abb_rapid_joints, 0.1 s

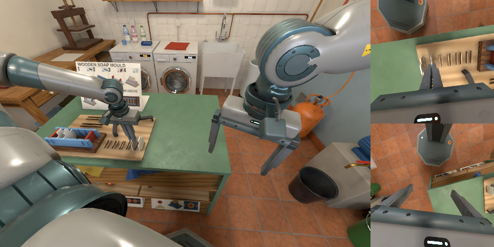R joints 127 14 -99 126 -59 70 -76, 362 12 1118, 0 0 -100, 0 100 0, 128. L joints -13 107 -7 133 88 -64 69, 372 463 926, 0 0 -100, -41 91 0, 3. Torso joints 709. Camera 126 41 1437, 63 34 -70, 47 -88 0
T_ROB_R: MoveAbsJ [127.3,13.6,-99.4,126.4,-59.3,70.1,-75.8], vmax, fine, tool0;
T_ROB_R: g_MoveTo 128.0;
T_ROB_L: MoveAbsJ [-13.1,107.1,-6.8,133.2,88.4,-63.5,68.7], vmax, fine, tool0;
T_ROB_L: g_MoveTo 3.1;
Set_torso [708.5];

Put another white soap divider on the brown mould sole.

T_ROB_L: MoveAbsJ [-12.7,107.3,-7.1,133.3,88.8,-63.6,68.5], vmax, fine, tool0;
T_ROB_L: g_MoveTo 0.0;
